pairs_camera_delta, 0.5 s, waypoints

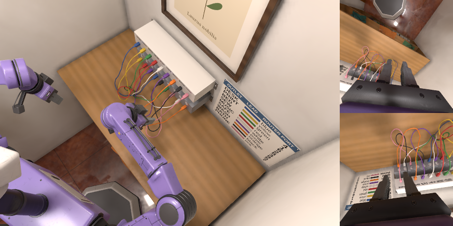R -87 14 976, 42 2 91, -63 -71 30, 38. L -415 -55 891, 8 27 96, -84 -50 21, 27. Base. Camera 1220, 1 -40 -91

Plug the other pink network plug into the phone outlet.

R: position x=-13 y=+10 z=-5 rotation rx=-0.8 ry=-0.6 rz=+0.2 | L: position x=+0 y=-1 z=+0 rotation rx=+0.2 ry=-0.1 rz=+0.0 | base forward=+0 left=+0 turn_left=+0.0
